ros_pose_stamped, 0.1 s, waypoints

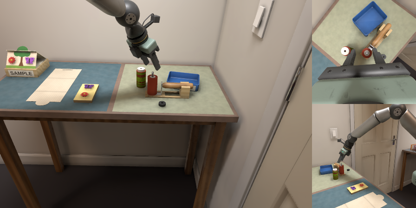R 532 -494 133, 35 -35 -87, -71 -71 0, 52. Base. Camera -255 -507 466, 84 -1 -55, 1 -100 4
pose: {position: {x: 0.5316, y: -0.4943, z: 0.1331}, orientation: {x: 0.892, y: -0.372, z: 0.237, w: 0.096}}
gripper: {position: 0.0521}
base: {forward: 0.0000, left: 0.0000, turn_left: 0.000}

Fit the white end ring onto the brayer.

pose: {position: {x: 0.5614, y: -0.4740, z: 0.1431}, orientation: {x: 0.909, y: -0.355, z: 0.201, w: 0.078}}
base: {forward: 0.0001, left: -0.0001, turn_left: 0.000}
